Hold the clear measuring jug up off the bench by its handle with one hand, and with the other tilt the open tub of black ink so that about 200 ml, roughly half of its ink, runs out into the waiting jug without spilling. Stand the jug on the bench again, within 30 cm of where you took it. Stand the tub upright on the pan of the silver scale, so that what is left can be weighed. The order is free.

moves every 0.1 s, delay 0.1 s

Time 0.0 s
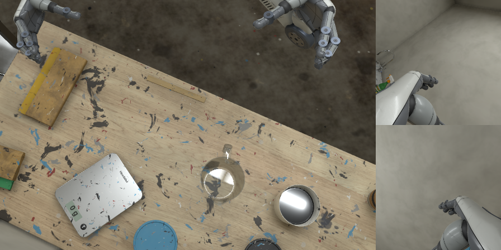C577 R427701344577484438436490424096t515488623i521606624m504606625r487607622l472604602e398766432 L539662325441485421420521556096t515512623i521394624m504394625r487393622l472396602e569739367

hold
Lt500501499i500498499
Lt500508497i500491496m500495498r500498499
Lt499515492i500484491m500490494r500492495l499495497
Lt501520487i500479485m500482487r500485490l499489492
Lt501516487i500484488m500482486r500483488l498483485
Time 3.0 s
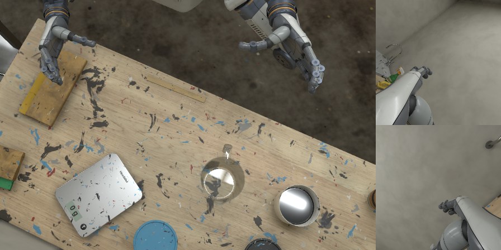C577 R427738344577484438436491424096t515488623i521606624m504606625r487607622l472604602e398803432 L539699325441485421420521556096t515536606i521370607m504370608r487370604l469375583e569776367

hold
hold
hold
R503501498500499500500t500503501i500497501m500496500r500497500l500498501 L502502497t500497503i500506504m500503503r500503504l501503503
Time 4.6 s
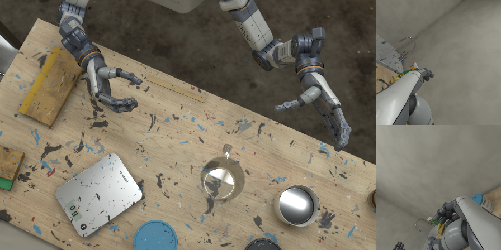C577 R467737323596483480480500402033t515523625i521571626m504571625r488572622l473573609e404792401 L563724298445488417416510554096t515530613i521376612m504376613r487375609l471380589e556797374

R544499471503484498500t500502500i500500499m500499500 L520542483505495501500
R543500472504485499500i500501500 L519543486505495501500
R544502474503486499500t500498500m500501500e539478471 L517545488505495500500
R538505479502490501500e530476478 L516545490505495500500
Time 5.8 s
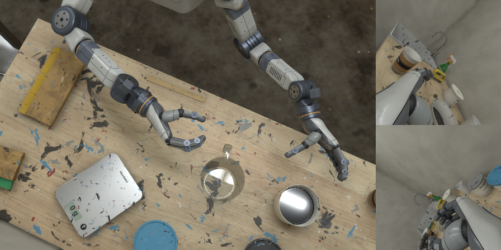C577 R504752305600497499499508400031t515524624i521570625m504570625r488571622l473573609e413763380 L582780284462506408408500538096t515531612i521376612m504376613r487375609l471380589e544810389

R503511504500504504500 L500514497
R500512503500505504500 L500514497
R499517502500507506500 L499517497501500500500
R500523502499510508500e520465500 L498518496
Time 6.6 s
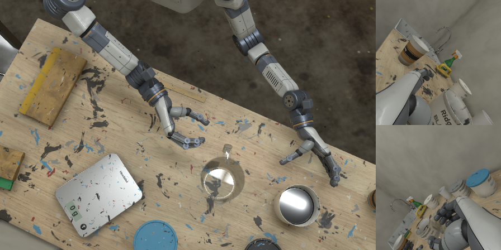C577 R505769307596516476475503403031t515524624i521570625m504570625r488571622l473573609e421729379 L581794281463507407407500537096t515531612i521376612m504376613r487375609l471380589e543810391

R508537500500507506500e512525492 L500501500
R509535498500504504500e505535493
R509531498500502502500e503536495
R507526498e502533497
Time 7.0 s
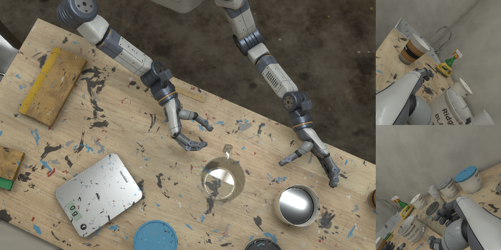C577 R508785307591524466465500406031t515524624i521570625m504570625r488571622l473573609e426739376 L581795281463507407407500537096t515531612i521376612m504376613r487375609l471380589e543810391

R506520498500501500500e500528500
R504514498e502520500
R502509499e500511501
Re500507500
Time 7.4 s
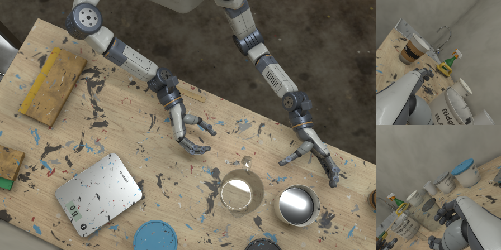C577 R511794306590524465463500407031t515524624i521570625m504570625r488571622l473573609e427752376 L581795281463507407407500537096t515531612i521376612m504376613r487375609l471380589e543810391

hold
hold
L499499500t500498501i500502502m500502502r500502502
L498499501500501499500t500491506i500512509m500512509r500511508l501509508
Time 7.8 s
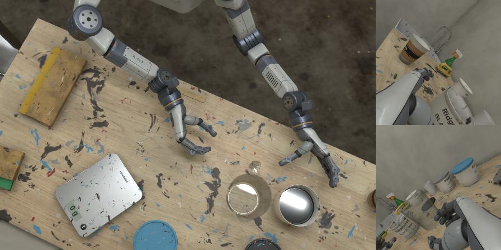C577 R511795306590524465463500407031t515524624i521570625m504570625r488571622l473573609e427753376 L581795281463507407407500537096t515531612i521376612m504376613r487375609l471380589e543811391

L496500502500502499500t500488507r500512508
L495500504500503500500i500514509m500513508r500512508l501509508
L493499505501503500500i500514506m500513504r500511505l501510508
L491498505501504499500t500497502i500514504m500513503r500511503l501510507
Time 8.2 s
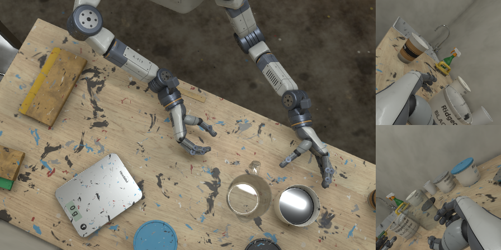C577 R511795306590524465463500407031t515524624i521570625m504570625r488571622l473573609e427753376 L579795282460507409408500540096t515519619i521391623m504390624r487389619l472390598e544811393

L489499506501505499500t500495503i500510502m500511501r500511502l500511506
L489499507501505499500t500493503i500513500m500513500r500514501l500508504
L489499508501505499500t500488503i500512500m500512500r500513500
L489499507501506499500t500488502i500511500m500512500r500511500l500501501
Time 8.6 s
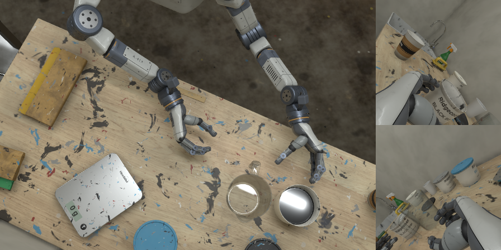C577 R511795306590524465463500407031t515524624i521570625m504570625r488571622l473573609e427753376 L574794285454510412411501546089t515512623i521409625m504407625r488406622l472403606e545811396

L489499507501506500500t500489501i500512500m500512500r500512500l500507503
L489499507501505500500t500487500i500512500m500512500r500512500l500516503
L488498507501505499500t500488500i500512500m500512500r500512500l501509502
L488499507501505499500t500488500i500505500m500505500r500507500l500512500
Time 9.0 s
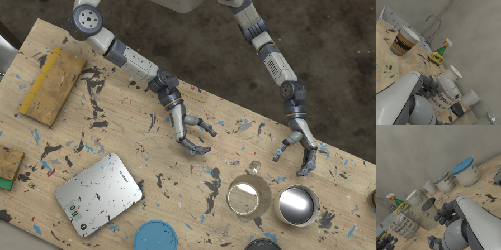C577 R511795306590524465463500407031t515524624i521570625m504570625r488571622l473573609e427753376 L569794288447512416415501553057t515496624i521424626m504423625r488421622l472415609e547810401

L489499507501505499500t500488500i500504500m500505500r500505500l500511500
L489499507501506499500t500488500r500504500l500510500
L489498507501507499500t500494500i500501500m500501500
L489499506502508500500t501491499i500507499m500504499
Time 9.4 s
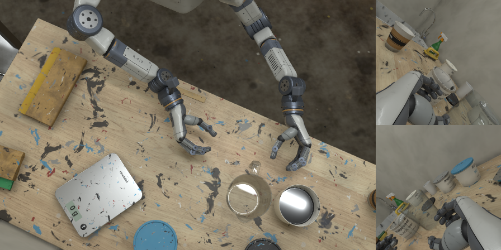C577 R511795306590524465463500407031t515524624i521570625m504570625r488571622l473573609e427753376 L563793291440514421420501560037t515481624i521430626m504429625r488429622l472427609e550809405

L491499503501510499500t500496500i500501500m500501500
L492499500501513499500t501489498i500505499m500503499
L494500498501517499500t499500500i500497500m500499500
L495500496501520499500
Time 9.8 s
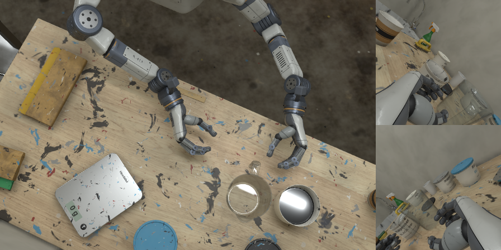C577 R511795306590524465463500407031t515524624i521570625m504570625r488571622l473573609e427753376 L559793293428516433432500573025t516472623i521434625m504432625r488430622l472428609e556806406

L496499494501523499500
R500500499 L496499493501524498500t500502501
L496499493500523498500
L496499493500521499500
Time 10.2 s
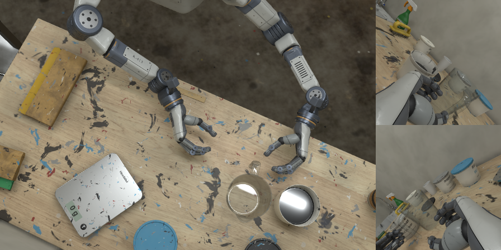C577 R511795306590524465463500407031t515524624i521570625m504570625r488571622l473573609e427753376 L556793291410519461460500592031t515476624i521430625m504430625r488430622l472428609e564799395

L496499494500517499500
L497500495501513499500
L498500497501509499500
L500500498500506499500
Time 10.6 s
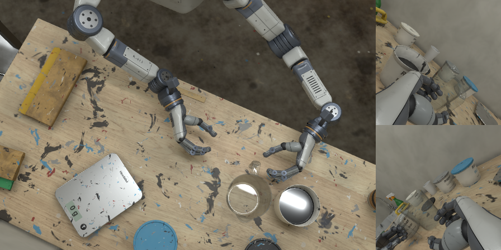C577 R511795306590524465463500407031t515524624i521570625m504570625r488571622l473573609e427753376 L554793290403520484484500599031t515476625i521430625m504430625r488430622l472428609e567792382

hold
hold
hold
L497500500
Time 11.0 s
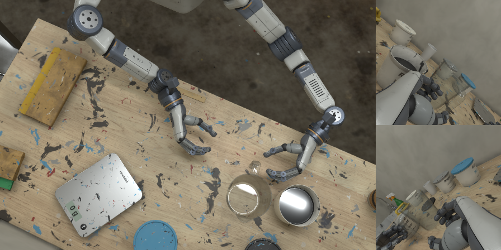C577 R511795306590524465463500407031t515524624i521570625m504570625r488571622l473573609e427753376 L554793289403521488487501599031t515476625i521430625m504430625r488430622l472428609e567790378

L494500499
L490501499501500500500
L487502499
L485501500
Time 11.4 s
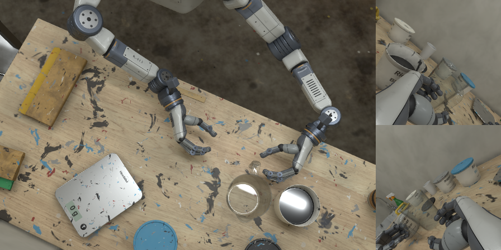C577 R511795306590524465463500407031t515524624i521570625m504570625r488571622l473573609e427753376 L551793289403521488487500599031t515476625i521430625m504430625r488430622l472428609e566791379

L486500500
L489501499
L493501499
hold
